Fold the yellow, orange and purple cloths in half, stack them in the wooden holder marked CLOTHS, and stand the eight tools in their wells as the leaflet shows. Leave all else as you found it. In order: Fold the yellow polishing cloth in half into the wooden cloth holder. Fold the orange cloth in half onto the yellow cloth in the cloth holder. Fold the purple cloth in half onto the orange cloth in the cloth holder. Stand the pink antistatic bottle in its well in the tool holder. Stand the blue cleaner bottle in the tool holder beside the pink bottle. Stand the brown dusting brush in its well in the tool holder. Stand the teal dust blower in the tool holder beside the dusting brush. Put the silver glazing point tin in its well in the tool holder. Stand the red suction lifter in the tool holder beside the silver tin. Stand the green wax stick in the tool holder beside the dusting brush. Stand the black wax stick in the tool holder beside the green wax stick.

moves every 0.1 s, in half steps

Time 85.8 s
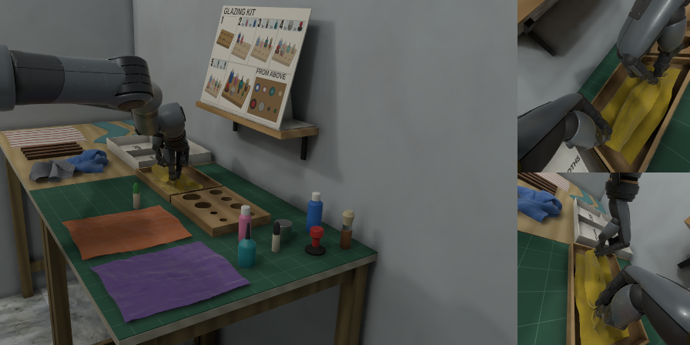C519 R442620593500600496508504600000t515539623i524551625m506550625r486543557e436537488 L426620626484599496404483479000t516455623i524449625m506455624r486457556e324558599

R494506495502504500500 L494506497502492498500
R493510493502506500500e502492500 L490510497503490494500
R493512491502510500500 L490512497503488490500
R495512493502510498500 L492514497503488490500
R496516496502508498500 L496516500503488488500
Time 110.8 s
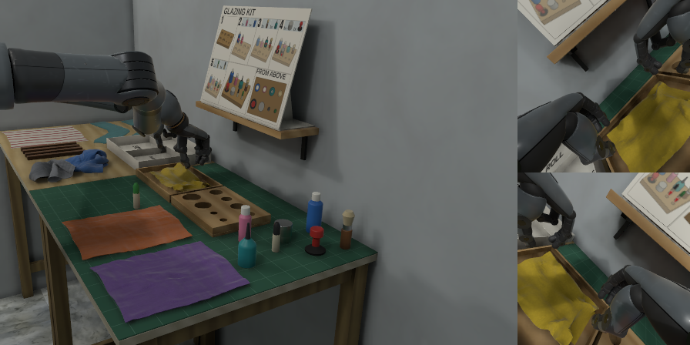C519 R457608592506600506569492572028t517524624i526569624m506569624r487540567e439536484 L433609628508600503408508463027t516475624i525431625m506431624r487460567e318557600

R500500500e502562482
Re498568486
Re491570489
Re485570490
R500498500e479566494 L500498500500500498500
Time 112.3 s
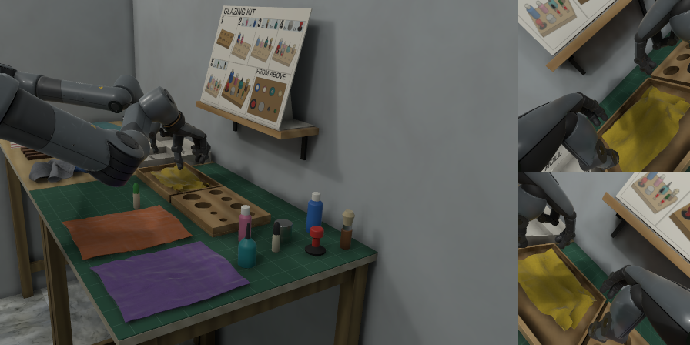C519 R455606584506600506569492572055t517511624i527582625m506583624r487540567e432573473 L431606621508600503408508463054t516489624i527418625m506417625r487460567e315557600

R483482436498500502500 L483482438
R481484432 L483482434500500502500
R482486430498500502500 L483484432
R484488428 L483486432498500504500
R484492428498500502500 L483490432
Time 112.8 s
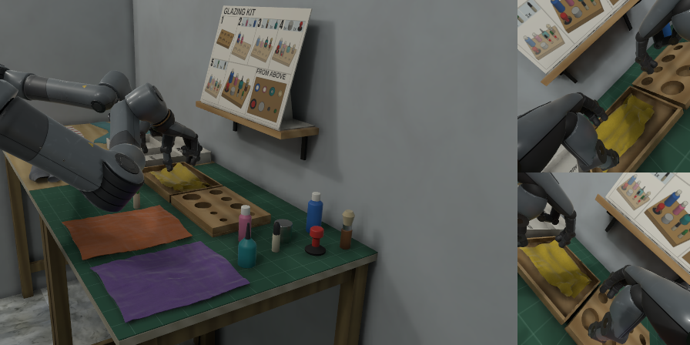C519 R451602565505600505569493572055t517511624i527582625m506583624r487540567e435579457 L426602603506600503407506463055t516489624i527418625m506417625r487460567e310556599

R482496428496500504500 L484494430
R484498426 L486498426
R484500426 L486500426498502502500e504506498
R486502424498502502500e500506432 L486502424498502504500
R488504424498502504500 L488500424
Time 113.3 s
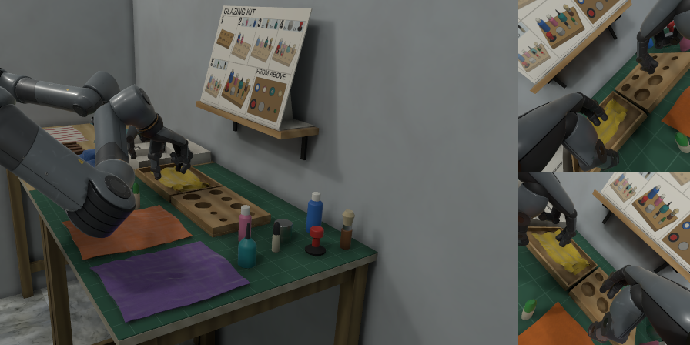C519 R446601545504600503570495571055t517511624i527582625m506583624r487540567e435583439 L422602583504600501407504463055t516489624i527418625m506417625r487460567e310558599

R488506424 L489500422500500502500
R488506424498500502500 L489504422500500504500
R488506424498500502500 L489502422
R488508426496502502500 L488502426500502502500
R486510428498502502500 L486504428
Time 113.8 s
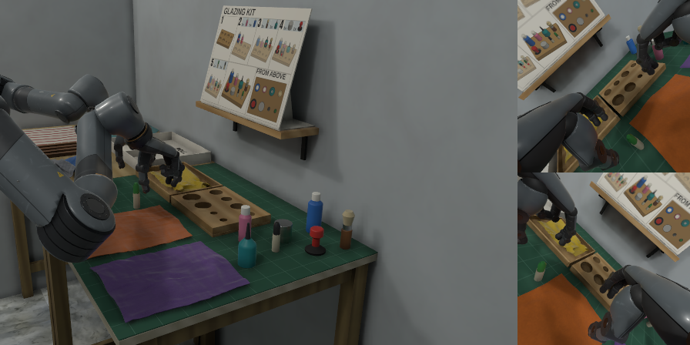C519 R443603524502600502570497571055t517511624i527582625m506583624r487540567e431583419 L419602562502600501407503463055t516489624i527418625m506417625r487460567e315565596

R482512430498502502500 L484506430498502502500
R477514431 L482510430
R475520433500502500500e451500430 L479520431500504500500e520524486
R474530441e390560456 L479536439
R479538455500502500500e352592490 L483546454500502500500
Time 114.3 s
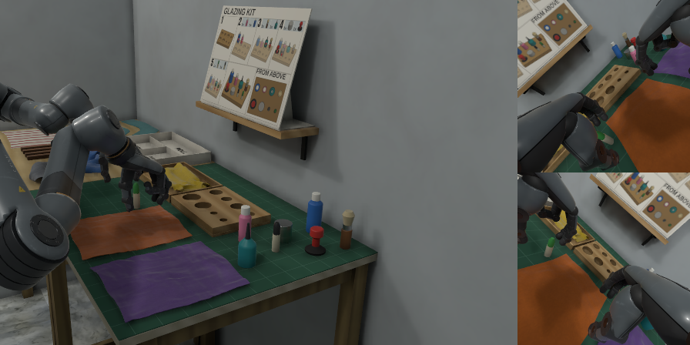C519 R438608506501600502571498570055t517511624i527582625m506583624r487540567e416587401 L415607544502600501406502465055t516489624i527418625m506417625r487460567e320573593

R491546475498504500500e392560498 L489554477500502502500
R499546494e454518495 L496552496
R502542500 L502548502
R502534500 L502538500
R498524500 L498524500
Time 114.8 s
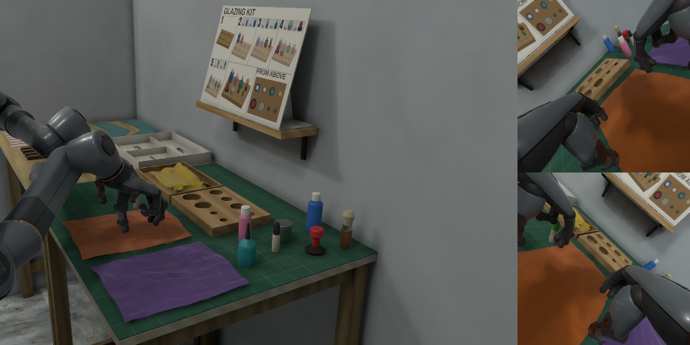C519 R437619503501600501572498569055t517511624i527582625m506583624r487540567e400595399 L414620541501600501406501466055t516489624i527418625m506417625r487460567e319577590

R498512500 L498512500
hold
hold
hold
R500500500 L500500500
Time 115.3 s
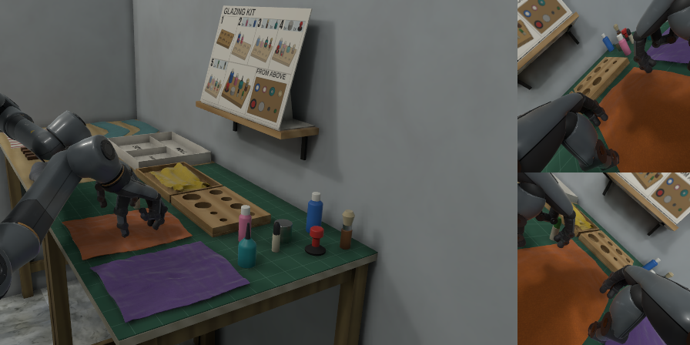C519 R437621503501600501572498569055t517511624i527582625m506583624r487540567e400595399 L414621541501600501406501466055t516489624i527418625m506417625r487460567e318578589

R498502500
R498506502500504500500 L500504500500496500500
R498510504500508500500 L498510500500492500500
R498516504500512500500 L498514500500488500500
R496520504500512500500 L498516500500488500500
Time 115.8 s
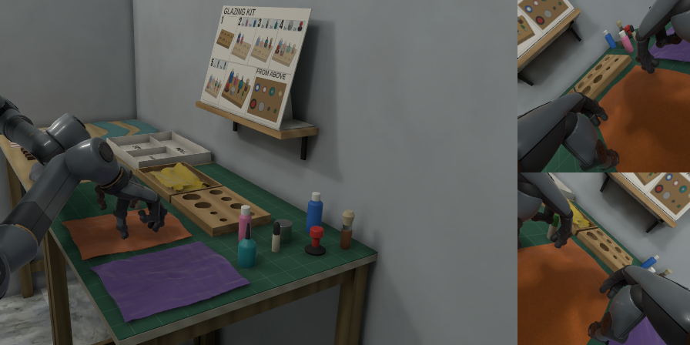C519 R436623503502600501576498565055t517511624i527582625m506583624r487540567e398596401 L413623541501600501408501461055t516489624i527418625m506417625r487460567e318580588

R496522504500508500500 L498518500500490500500
R498520502500506498500 L500520500500494500500
R500520502 L500520500
R500520500 L500518500
R500516500 L500516500
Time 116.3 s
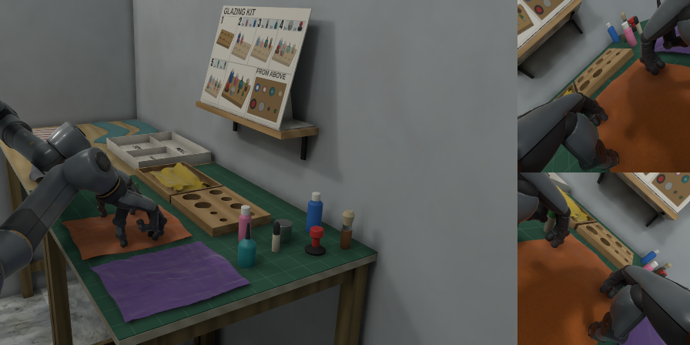C519 R436629504502600501579498561055t517511624i527582625m506583624r487540567e395597401 L413628541501600501410501456055t516489624i527418625m506417625r487460567e318582586

R500510500 L500510500
hold
L500504500i500499499
hold
hold
Rt500506500i500495500m500496500 Lt501494500i500505500m500504500
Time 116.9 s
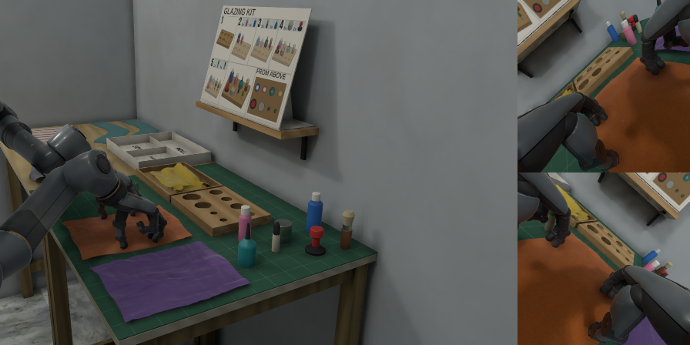C519 R436630504502600501579498561055t516511624i527582625m506583624r487540567e395597401 L413629541501600501410501456055t516489624i527417624m506417624r487460567e318583586

Rt500511500i499490500m500490500 Lt501489500i499510500m500510500
Rt500513500i499488500m500488500 Lt501488500i499512500m500512500
Rt501501500i499493500m500492500 L500504500t501500500i499510500m500512500
Rt502514498i500496499m500496499r500500499 Lt501488498i500504499m500504498r500500499
Rt501500499i500499500m500499500r500500501 Lt503471493i499511497m500510496r500500497
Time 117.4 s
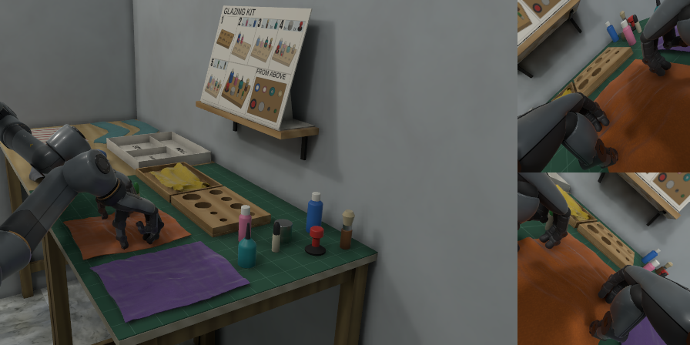C519 R435630504502600501579498561039t516515624i526570624m506571624r487540566e395597401 L413629541501600500410501456037t516484624i526431624m506430624r487460566e318583586

Rt501507499i500497499m500497499r500499500 Lt504457486i499517495m500515494
Rt502521496i499490498m500490497r500500498 Lt504463487i499516496m500515495r500500497
Rt500505500i500498500m500498500r500501500 Lt502481492i499512497m500512497r500500497
R502504500502500500500t501512499i500497500m500497500r500500499 Lt501494499i499508499m500504501r500500497
Rt500497501i500505501m500504502r500500501 Lt500499501i499507499m500501501r500500497
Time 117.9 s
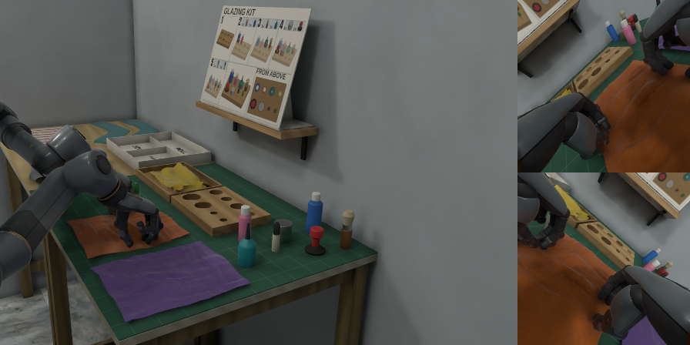C519 R436630504502600501579498561023t517526623i525565624m506566623r487540566e395597401 L413630541501600501410501456000t518455618i525441623m506444621r487460561e318583586

Rt501510498i500497499m500496499r500500499 Lt500503503i500505500m500500502r500500497
Rt502521494i499491498m500490497r500500497 Lt499506503i500504500m500499502
Lt499507503i500503500m500499502r500499498
Rt499493502i500505502m500506502r500500502 Lt499506502i500502500
Rm500510503 Lt500505502i500501500m500499501r500498499
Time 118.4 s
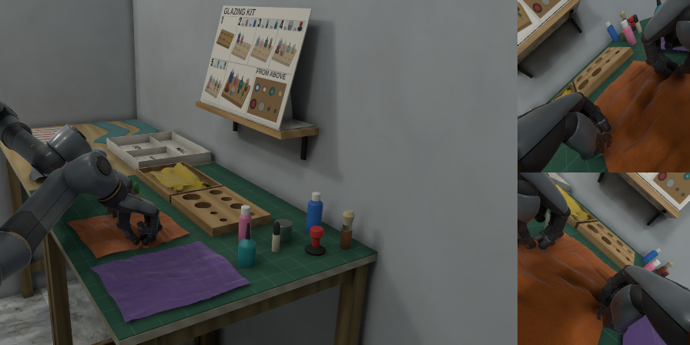C519 R436630504502600502579498561008t518536621i525560623m506562623r487540565e395597401 L413629541501600501410501456003t517462621i524443624m506443623r487459558e318583586

Rt498483505i501511502m500510503 Lt499507502i500495501m500495501r500500506
Rt499490502i501509501 Lt500511502i501488501m500490501r500501506
Rt500492502i500505501m500503501 Lt500510501i501486501m500490501
R500500500t500492502i500500501 L500500500t500511501i501486501m500492501r500500504
Rt500492502i500497500 Lt500509501i501489501r500500503
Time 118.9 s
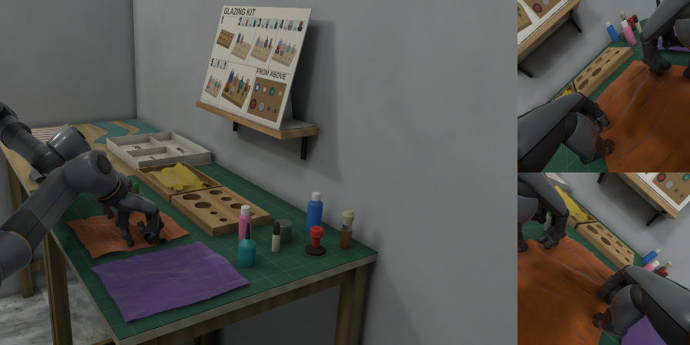C519 R436630504502600502579497561028t517526624i526570625m506569625r487541567e395597401 L413629541501600501410501456025t517473623i526430624m506432624r487460565e318583586

Rt500493501 Lt499507501
Rm500499500
Lt499504500i500498500
Li500501500
Rt499496500
Rt499497500 Lt500502501i500502500m500501500
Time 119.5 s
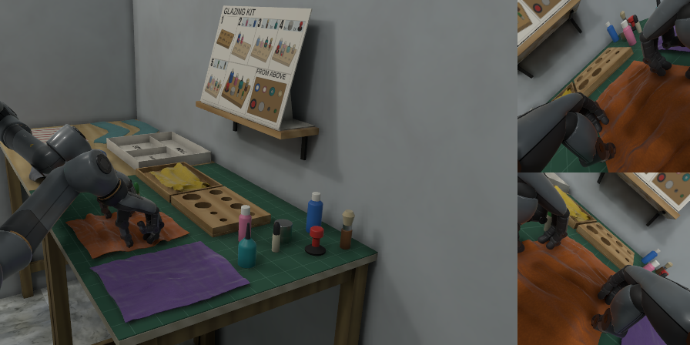C519 R436630504502600502579497561028t517524624i525568625m506569625r487541567e395597401 L413629541501600501410501456032t517477623i526427625m506431625r487460566e318583586

L500502500t500501501i500503500
Lt500500501i500504500
Rt500498500 Li500504500
Rt500501500i500496500m500497500 Lt500499500
R500506498t500505500i499494500m500494500 L500504500
